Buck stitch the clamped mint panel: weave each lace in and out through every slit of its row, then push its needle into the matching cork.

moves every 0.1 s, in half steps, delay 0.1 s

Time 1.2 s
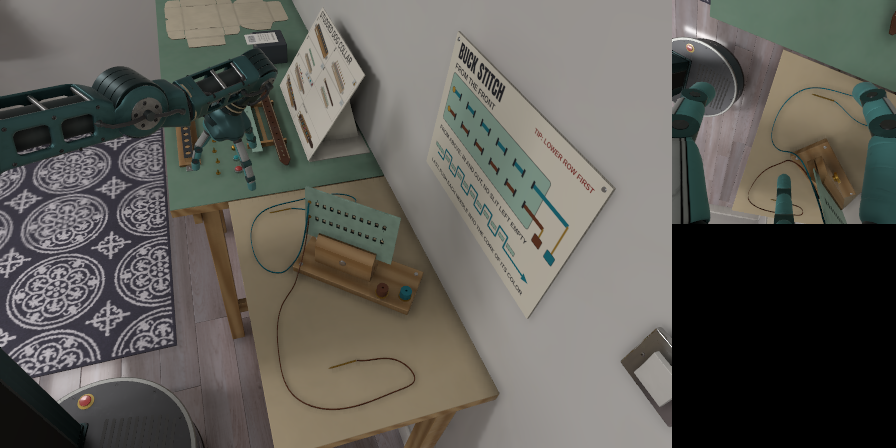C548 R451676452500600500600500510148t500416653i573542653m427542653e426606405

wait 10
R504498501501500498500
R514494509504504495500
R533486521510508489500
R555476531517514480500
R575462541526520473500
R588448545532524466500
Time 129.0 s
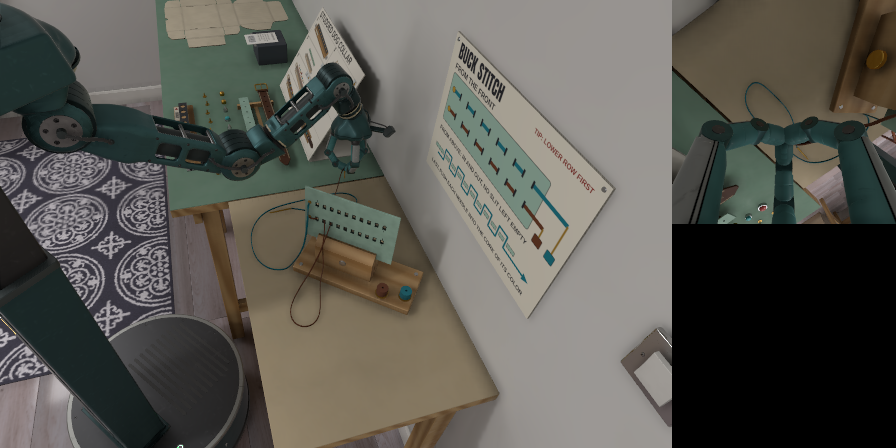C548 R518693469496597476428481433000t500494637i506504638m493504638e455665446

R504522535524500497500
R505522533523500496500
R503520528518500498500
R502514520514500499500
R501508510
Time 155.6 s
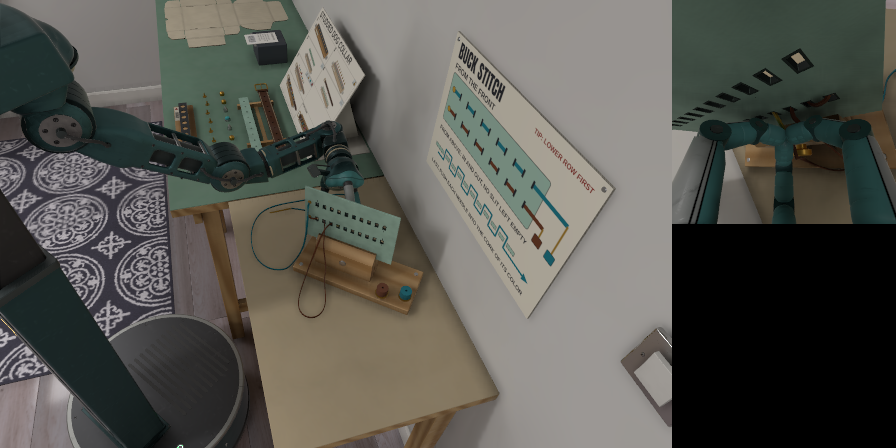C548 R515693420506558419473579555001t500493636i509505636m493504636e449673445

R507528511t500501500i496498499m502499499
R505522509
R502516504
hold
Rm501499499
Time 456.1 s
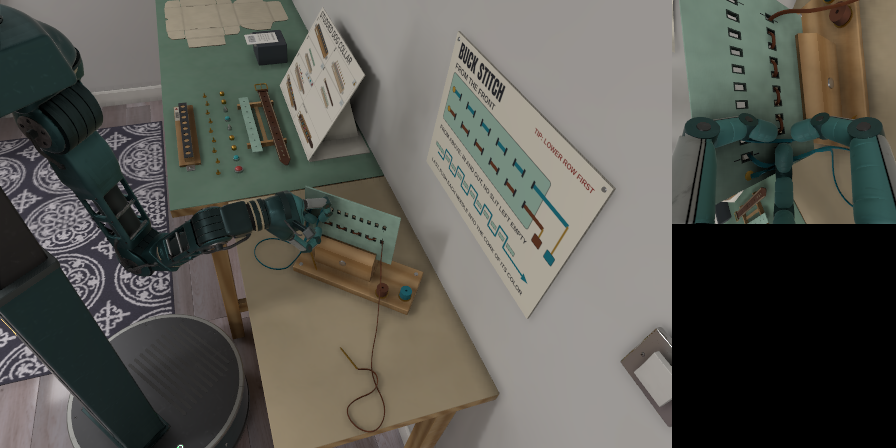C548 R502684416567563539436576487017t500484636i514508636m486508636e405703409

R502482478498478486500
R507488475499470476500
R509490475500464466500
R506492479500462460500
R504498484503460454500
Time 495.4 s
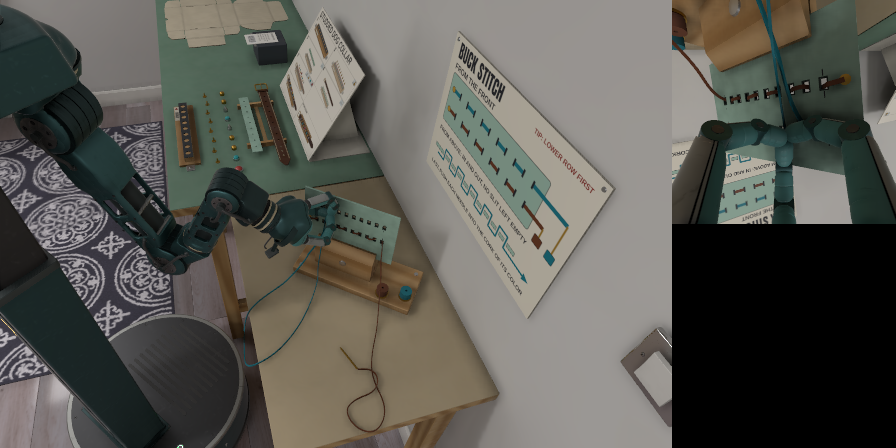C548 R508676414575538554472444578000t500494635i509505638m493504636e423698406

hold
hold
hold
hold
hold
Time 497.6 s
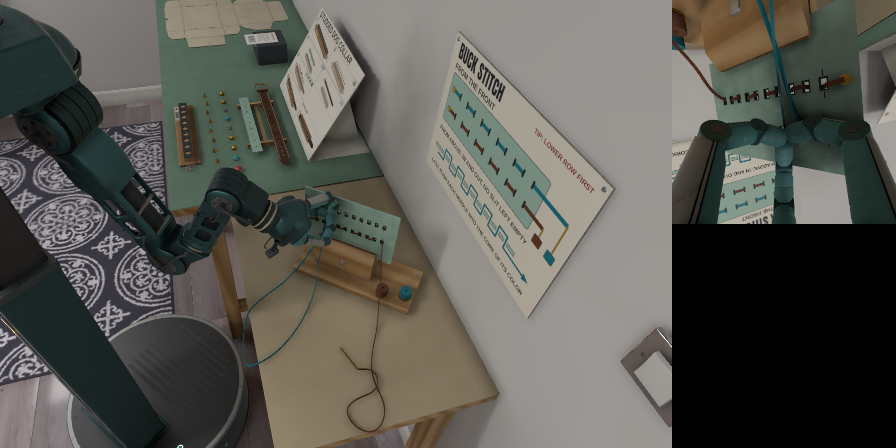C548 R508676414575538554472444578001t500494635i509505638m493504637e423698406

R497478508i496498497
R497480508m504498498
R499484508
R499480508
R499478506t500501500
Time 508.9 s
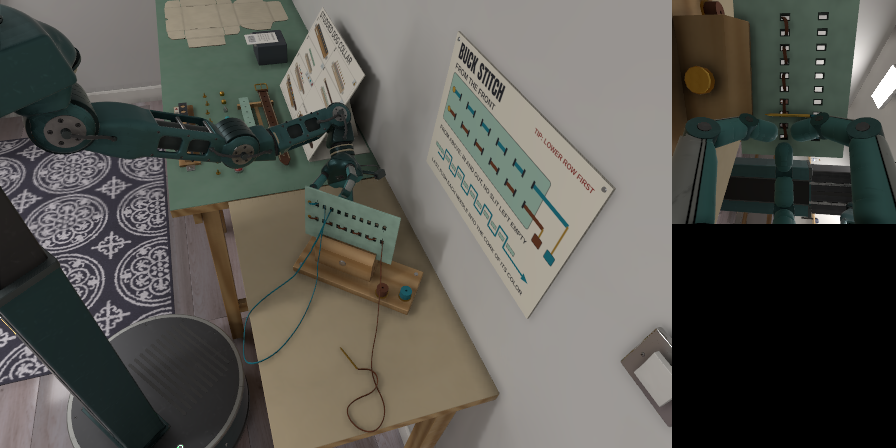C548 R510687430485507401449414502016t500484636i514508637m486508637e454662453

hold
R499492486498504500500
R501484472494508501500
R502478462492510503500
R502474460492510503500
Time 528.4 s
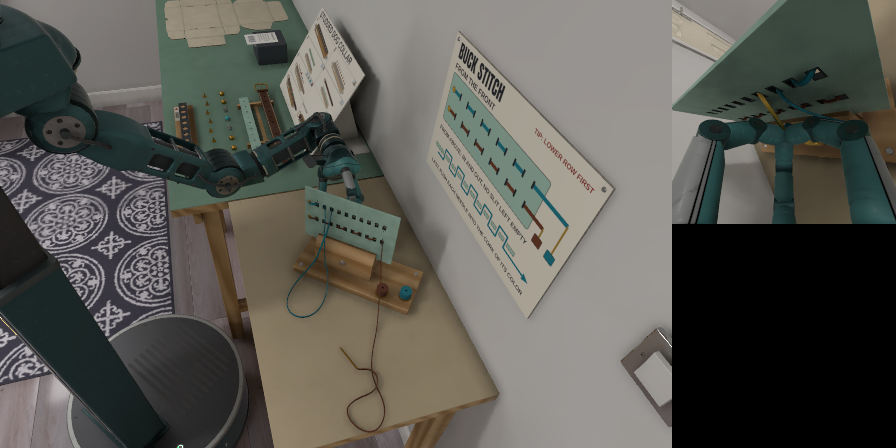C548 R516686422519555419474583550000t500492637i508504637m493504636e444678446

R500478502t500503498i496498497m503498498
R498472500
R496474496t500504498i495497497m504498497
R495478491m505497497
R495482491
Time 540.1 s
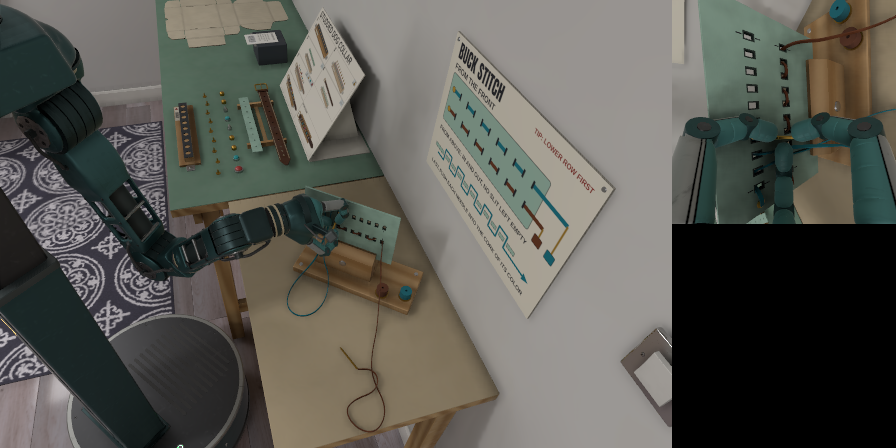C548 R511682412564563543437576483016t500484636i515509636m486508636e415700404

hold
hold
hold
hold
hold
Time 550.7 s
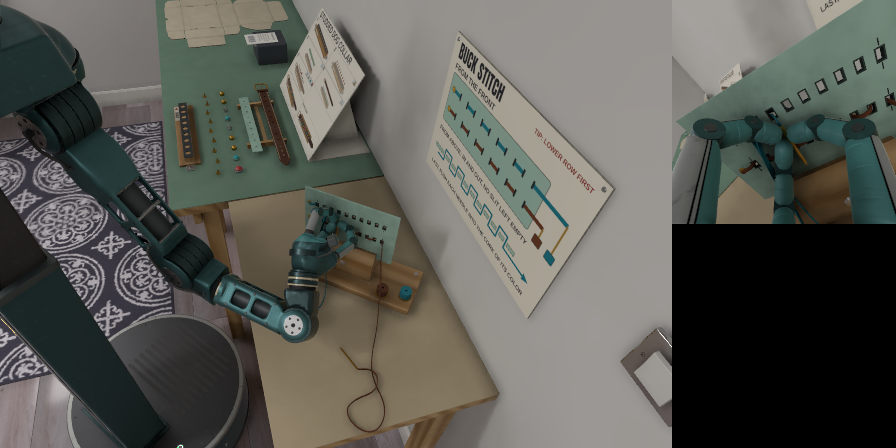C548 R511683417546501589544587477007t500489636i511506636m490506636e435689391

Rt500504501i499500500m504498501
Rt500504500m504498500
Rt500505500m505497500
Rt500506499
Rt500506499m506497499
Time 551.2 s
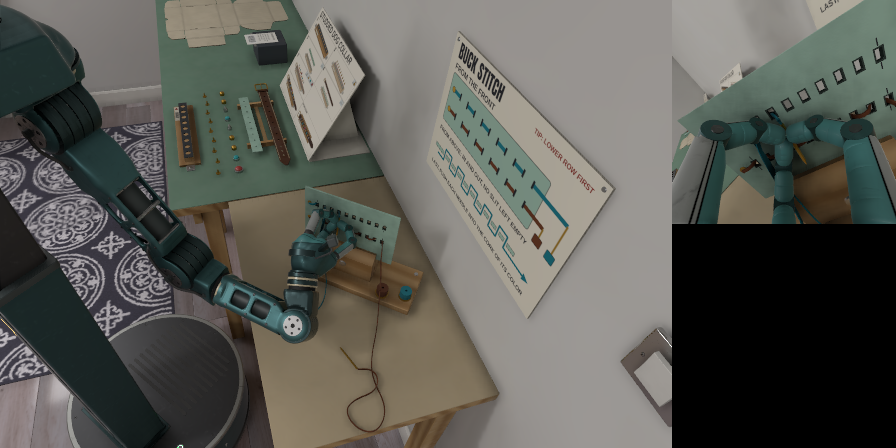C548 R511683416546501589544587477002t500493638i510506637m493504638e434689391

Rt500507498m507496498
hold
Rt500505496i495497497m507496495
R505502509t500511491i488493491m513492488
Rt500515487i483490486m519489482
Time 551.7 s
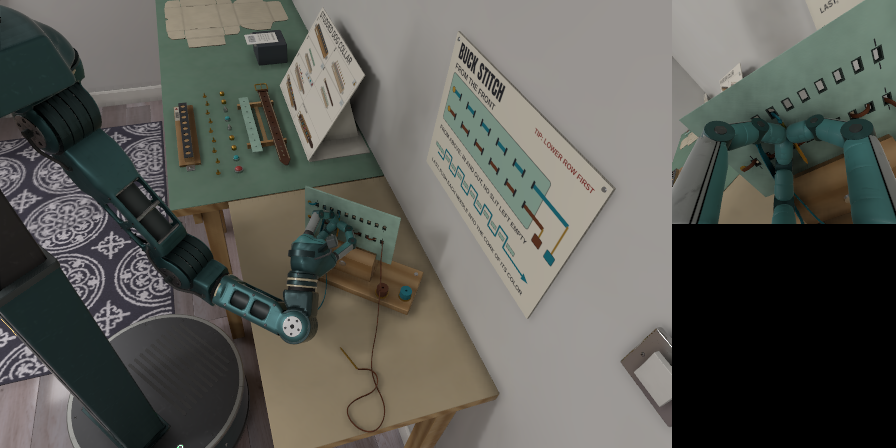C548 R511683416546501589544587477001t500494639i510506637m492504639e434689391

Rt500516487i482490484m520489481
R500500500
R497500492m519489483
R494498483
R492496479
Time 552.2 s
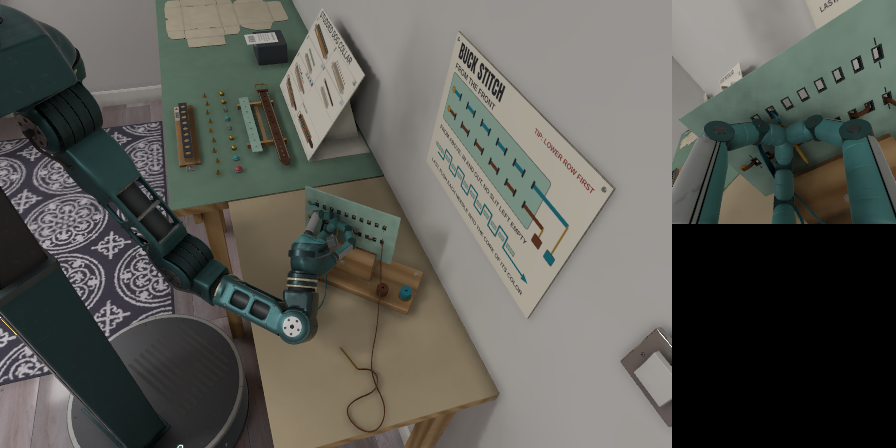C548 R511683416546501589544587476000t500495638i510506637m494503638e434689391

R492496481
hold
hold
hold
hold
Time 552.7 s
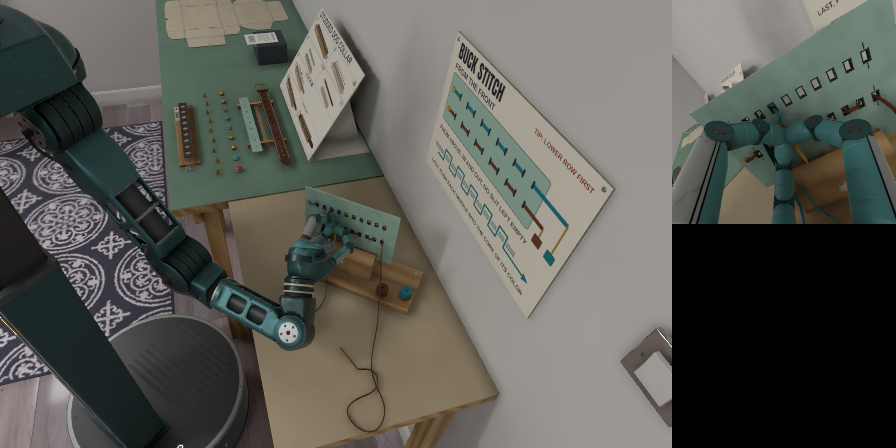C548 R509682413546501589544587476000t500495638i510506637m494503638e434688389

hold
hold
hold
hold
hold
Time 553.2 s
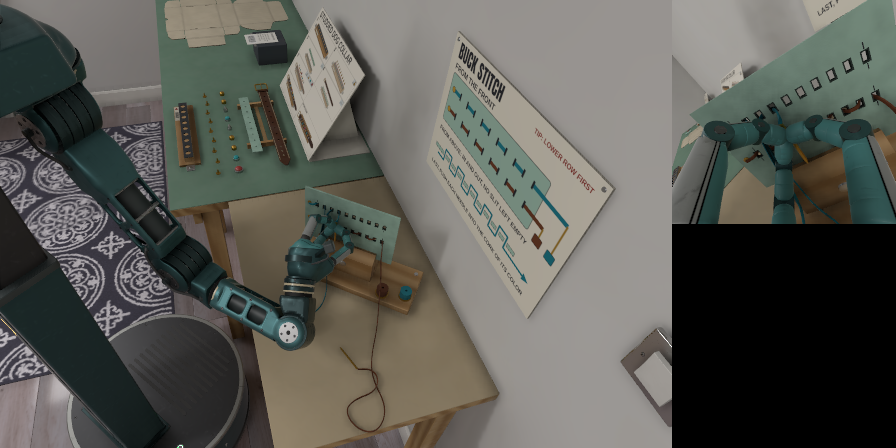C548 R510682413546501589544587476000t500495638i510506637m494503638e434688389

hold
R511490489494504495500
R523478474489510491500
R534464459483518486500
R544452446478524482500
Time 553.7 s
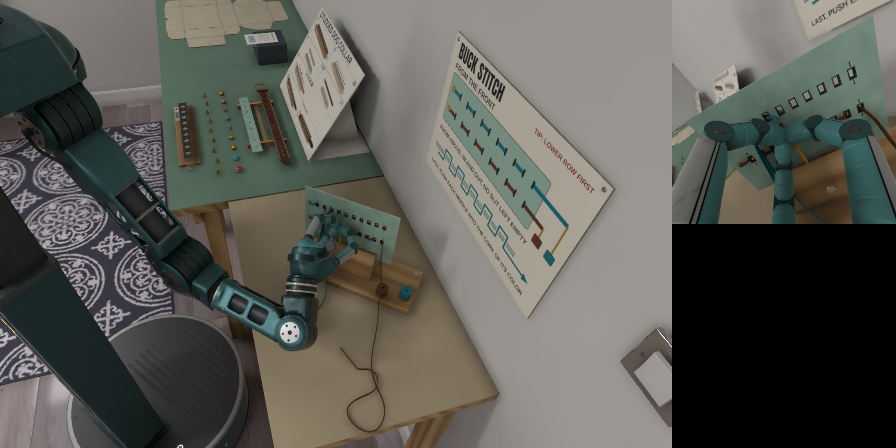C548 R513679409550504587546583470000t500495638i510506637m494503638e435687388

R552438431472528475500
R555428419469532473500
R551420415467534470500
R546414412467534470500
R538410411467534470500
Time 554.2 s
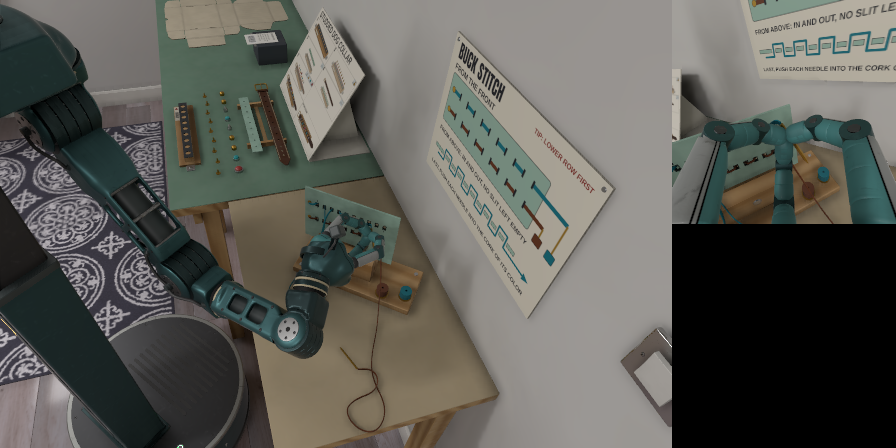C548 R527661389573510567551558437000t500495638i510506637m494503638e441678378

R531408413467534470500
R523406414469534471500
R517402415469532473500
R511400417467532472500
R505398418467532472500
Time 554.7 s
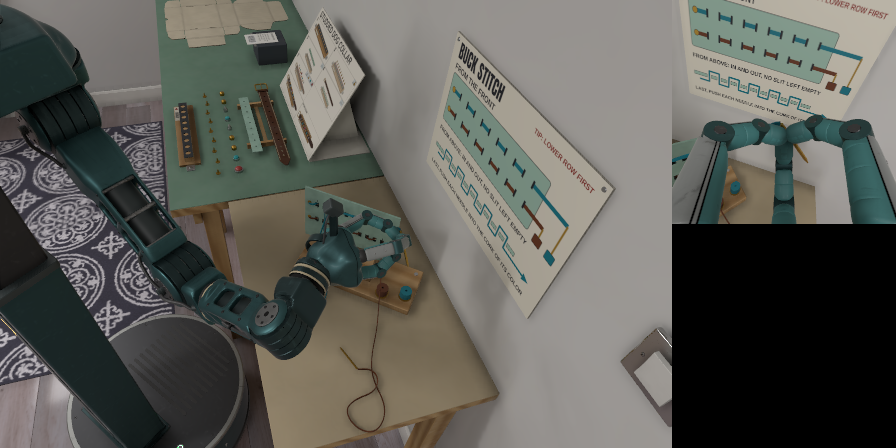C548 R535636365592504540538523410000t500495638i510506637m494503638e444666367

R498396421467532472500
R492394425467532472500
R483392430467530472500
R479390433467530472500
R473388437467530474500
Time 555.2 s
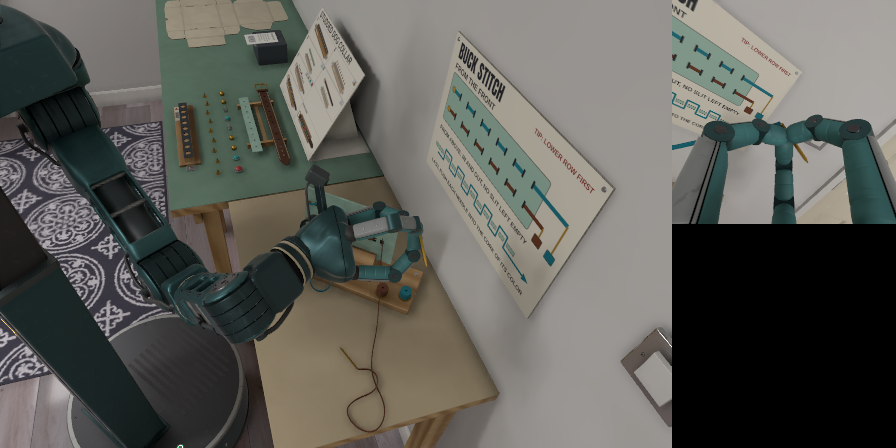C548 R533607343598487514512486402000t500495638i510506637m494503638e444654357

R468388442467530474500
R462388446465530474500
R457388451465530474500
R452386457465530474500
R448386462464530476500
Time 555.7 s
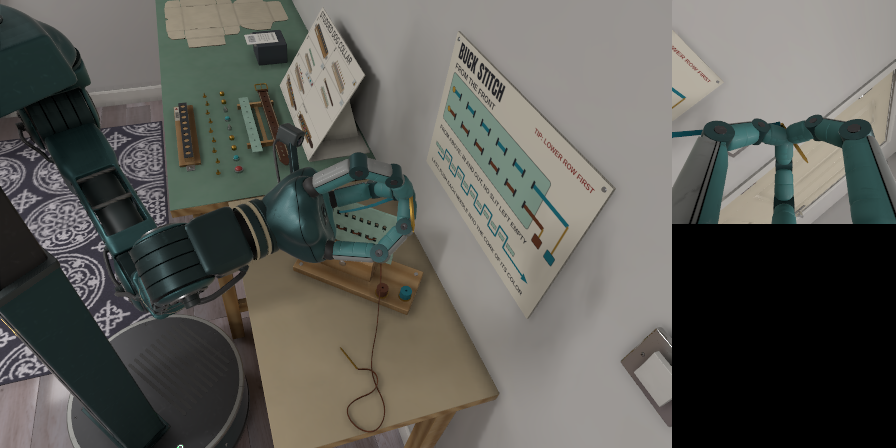C548 R523576328594466495479456413000t500495638i510506637m494503638e441641349

R443386470464530476500
R438388475464530476500
R433390483464530476500
R431390489464530478500
R428390496462530478500
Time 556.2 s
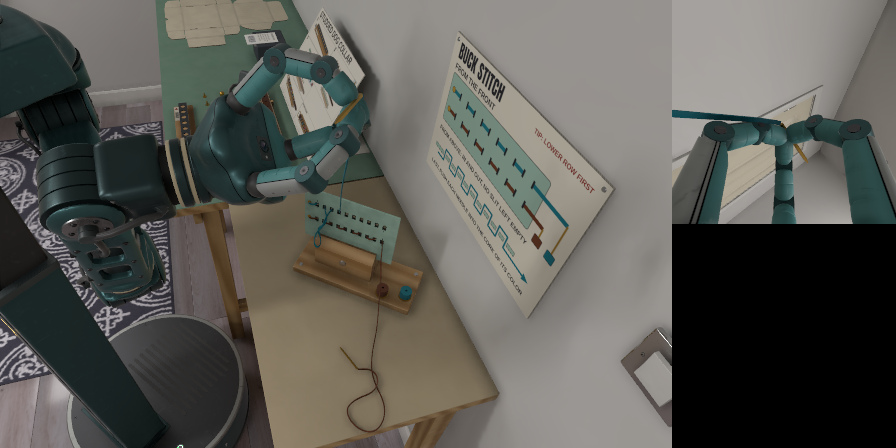C548 R507545321581443486447439441000t500495638i510506637m494503638e436629343

R425392502462530478500
R423396510462530478500
R420398518460532478500
R419400524460532478500
R418404532462532478500
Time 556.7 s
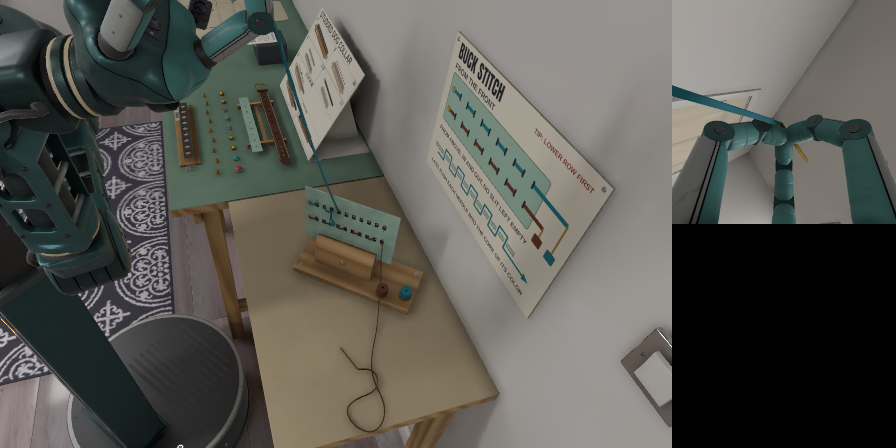C548 R485516323564424490423438483000t500495638i510506637m494503638e429615338

R422412538464530480500
R426420538466528482500
R438434536469524485500
R453446525477518488500
R471452505489510493500
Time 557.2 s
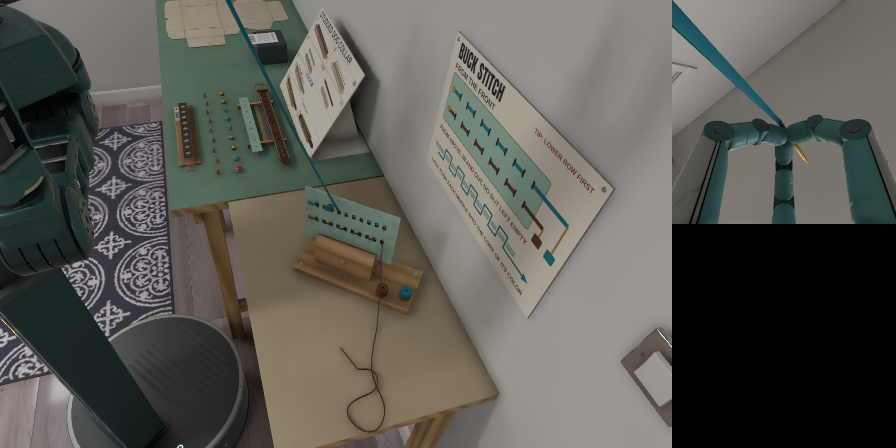C548 R466495333550413502415452521000t500495638i510506637m494503638e422603336

R483452486
R490460483
R491470487
R493476489
R495480491
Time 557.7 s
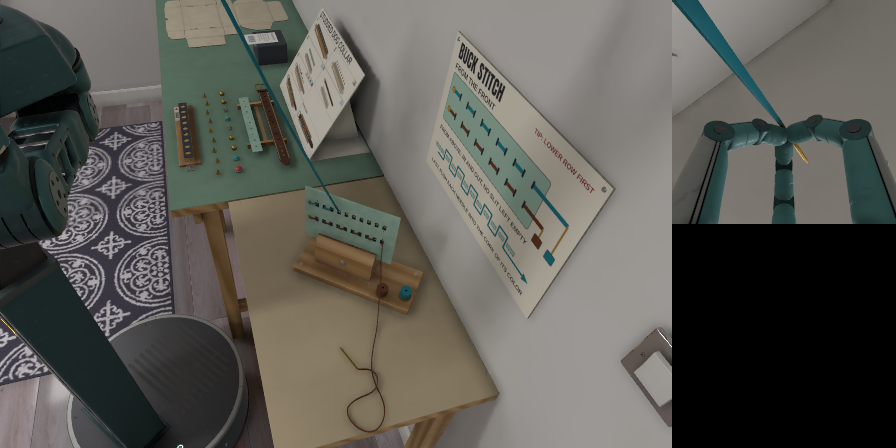C548 R462485330548412503415454525000t500495638i510506637m494503638e418594337

R495486493
hold
R496496498
hold
hold
R503514506
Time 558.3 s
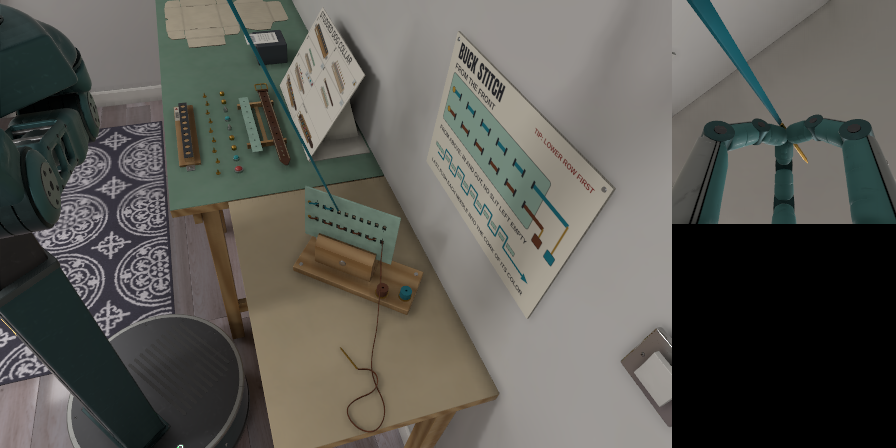C548 R462483329548412503415454525000t500495638i510506637m494503638e417591338

R507534513500500500500
R514558516493500505500
R522580516487500513500
R528600517482498518500
R530614517480498522500
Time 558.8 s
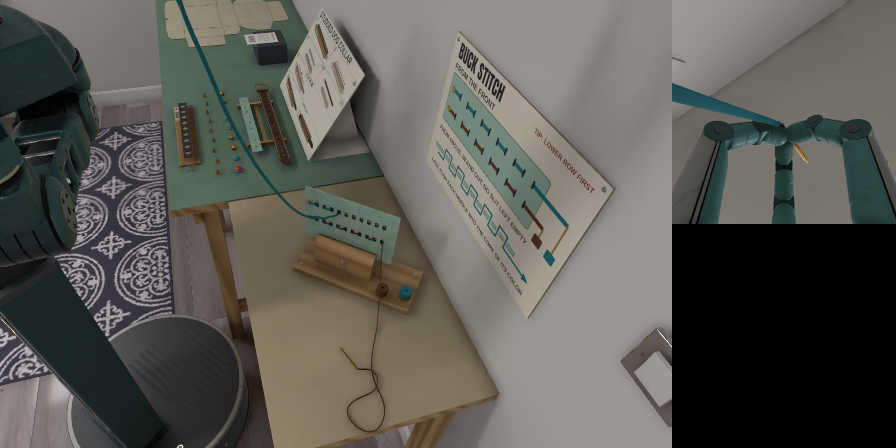C548 R465494333552415507417452527000t500495638i510506637m494503638e419601336

R528622517477498524500
R526626519475498524500
R522626522478498522500
R520626524478498522500
R520626524478498522500
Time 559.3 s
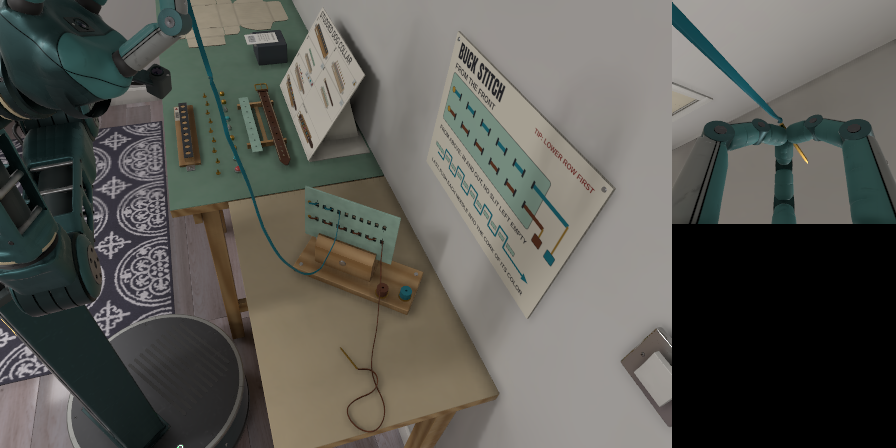C548 R472527338567430523427442536000t500495638i510506637m494503638e420624334

R516628524480496520500
R513628528480496520500
R511626527482496520500
R509626531482496520500
R509626533482496520500
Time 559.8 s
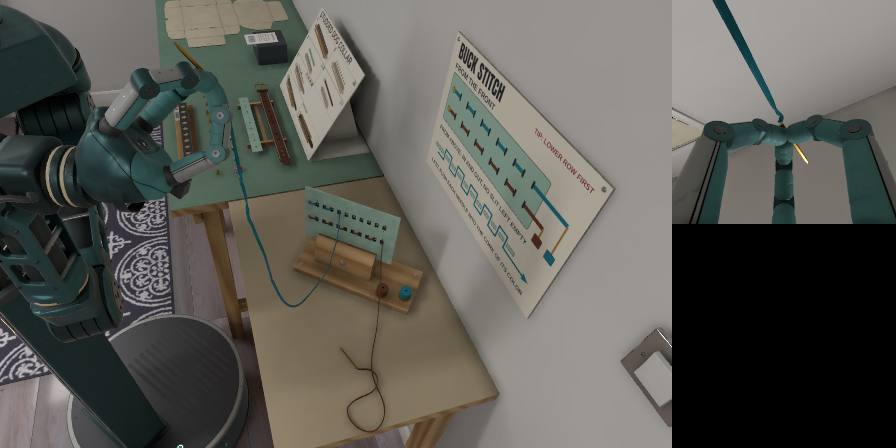C548 R477562345578448536437437546000t500495638i510506637m494503638e419647338

R506624535482496520500
R506624537484496520500
R504624539484496520500
R502624540484494520500
R501622544486494521500
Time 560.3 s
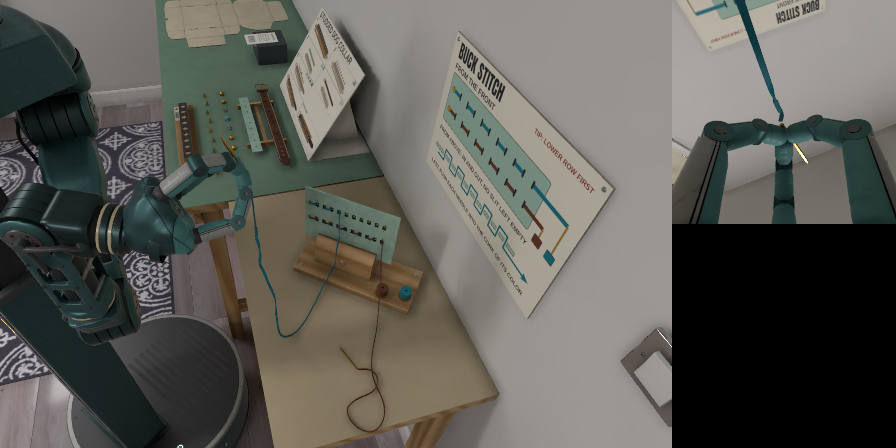C548 R479597355584469545447434554000t500495638i510506637m494503638e417668349

R501620548486494521500
R501620550486496521500
R500620552486496521500
R502618555488496523500
R504616557487496525500
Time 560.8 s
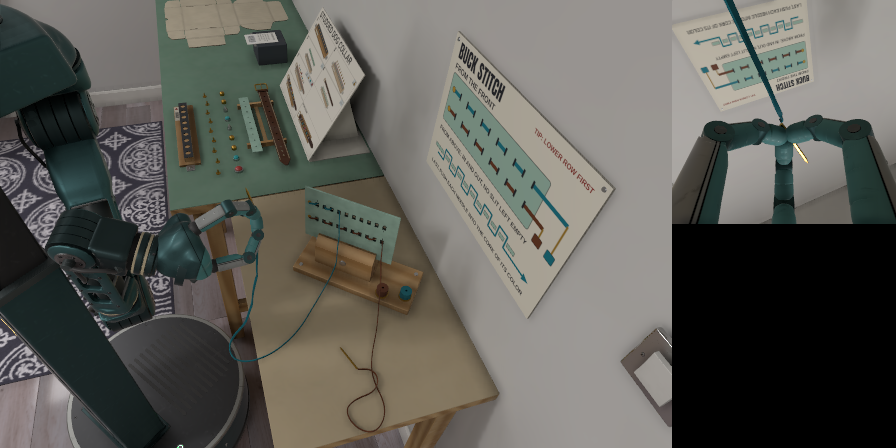C548 R479630368586491551457433560000t500495638i510506637m494503638e413687367

R506616559485496527500
R508616559485496529500
R516614556483498530500
R527614553481498532500
R543610549474500533500
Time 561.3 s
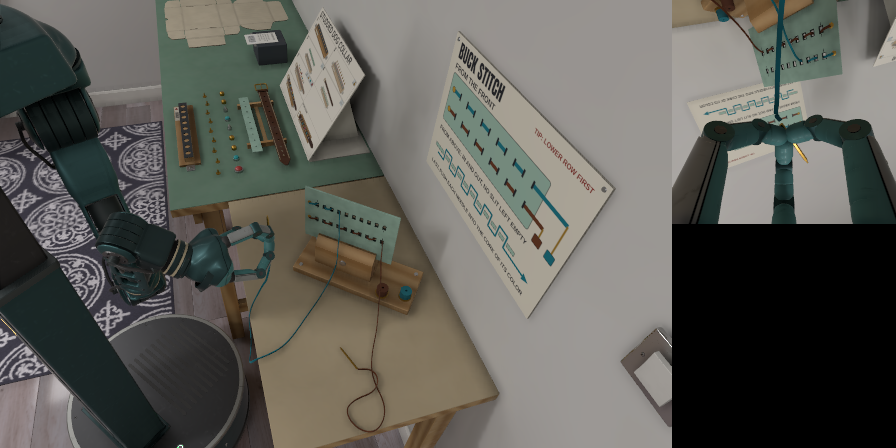C548 R481662383583518553472433568000t500495638i510506637m494503638e410698388

R562600545468502533500
R584576543463504528500
R596552540459504522500
R590526540464504514500
R577506536471502507500
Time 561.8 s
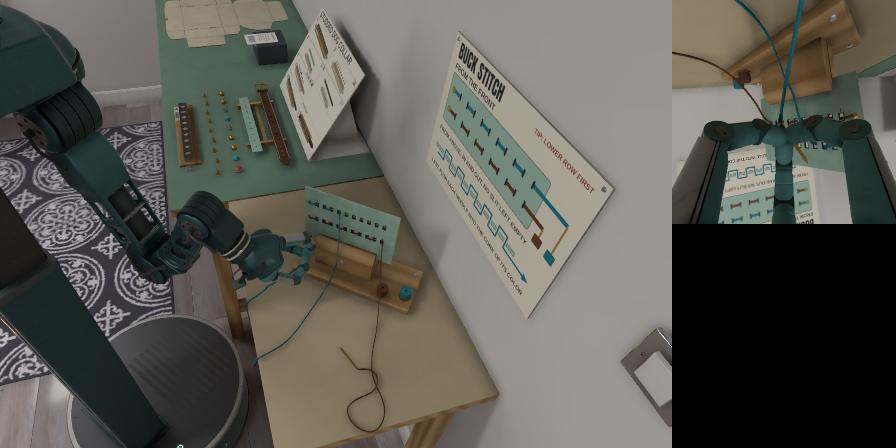C548 R499686395574554541488450586000t500495638i510506637m494503638e418699402

R555494530480502502500
R536492520488502499500
R517496510494502499500
R506498503
hold
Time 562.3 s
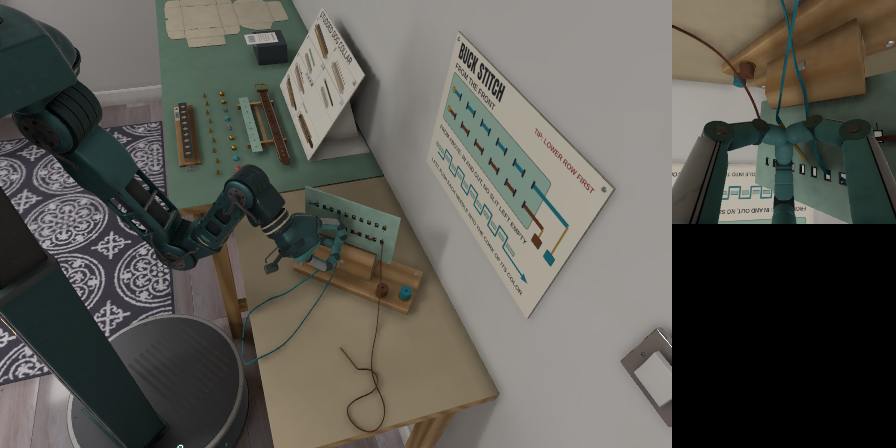C548 R512687402572562531491465593000t500495638i510506637m494503638e427696408

R500498500500500498500
hold
R500500500
hold
hold
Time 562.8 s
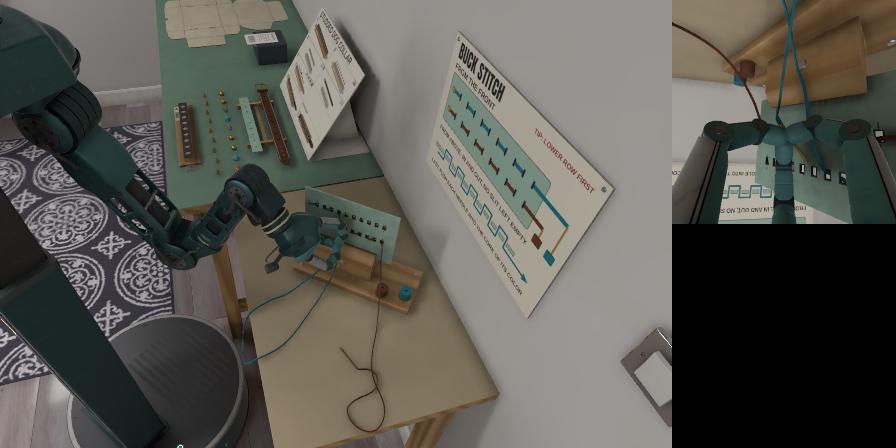C548 R512687402573562530491465593000t500495638i510506637m494503638e427696408

hold
hold
hold
hold
hold
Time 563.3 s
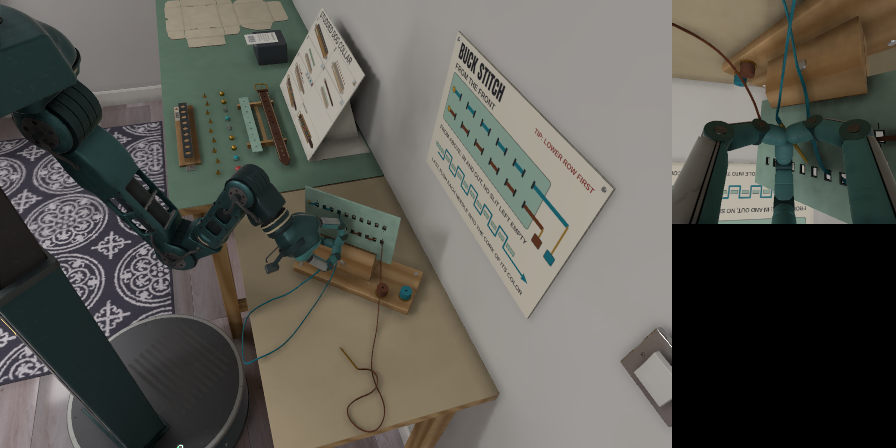C548 R512687402572562530491465593000t500495638i510506637m494503638e427696408

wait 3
R505494509
R508490517
R508488517
R507490513
R505490511500498500500
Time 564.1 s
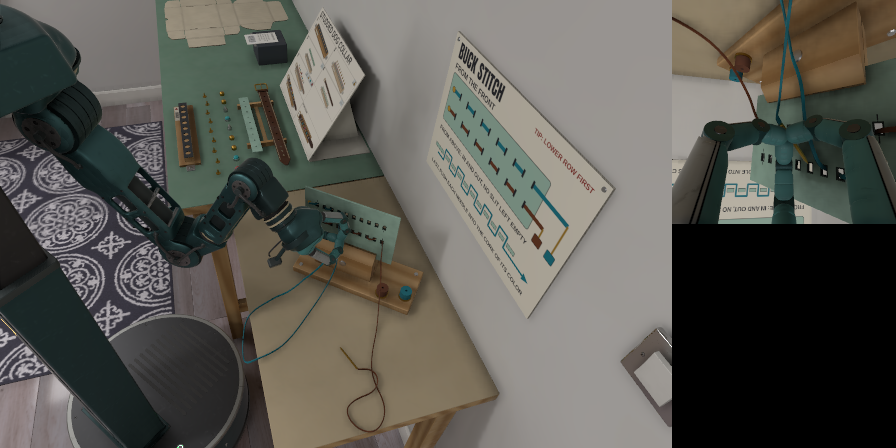C548 R513685405573562530491465593000t500495638i510506637m494503638e429695409

R503490510
R503490510
R505490513502500498500
R505490513504500498500
R505490513506500499500
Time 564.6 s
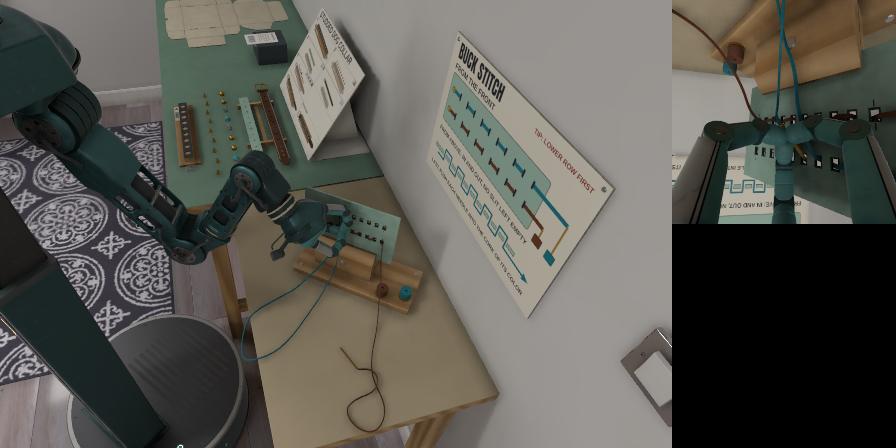C548 R515683408573561531490464593000t500495638i510506637m494503638e432694410

R503492510506500499500
R503496506508500497500
R502500504511500495500
R500502502515500496500
R500502502513500495500
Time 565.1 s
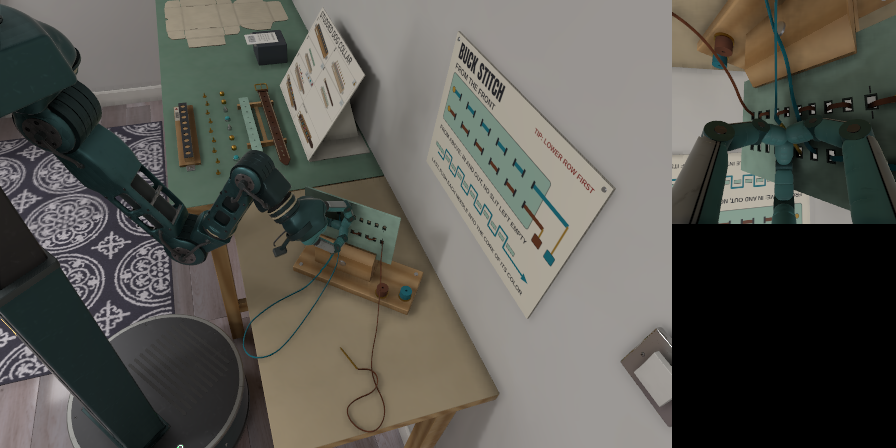C548 R515681410574556536489457590000t500495638i510506637m494503638e432694410

R500502502511500495500
R500502502
R502502502
hold
hold
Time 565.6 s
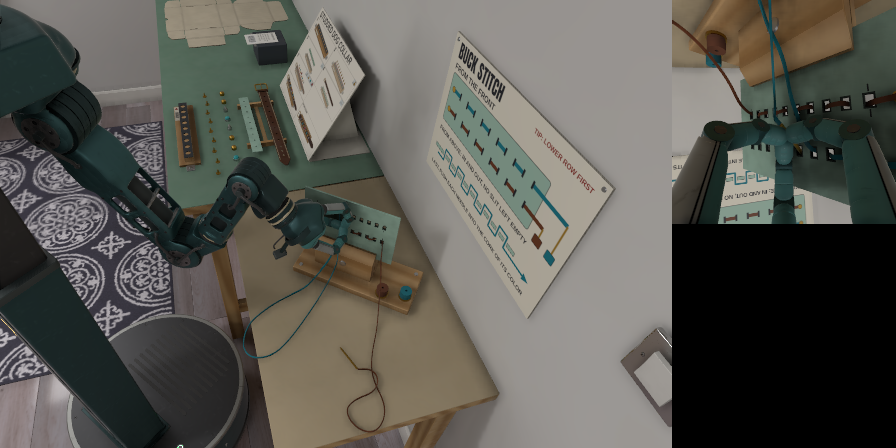C548 R515681410576552539488452587000t500495638i510506637m494503638e430695409

Rt500512491i486492488m514492487
Rt500510493i489494491m512493490
R502506502t500508494i492495493m509495492
R504510500t500507495i493496494m508496494
R502514496t500506496i494497495m507496495
R501518492t500505497i495497496m506497496
R499524490i496498497m505497497
R498528486
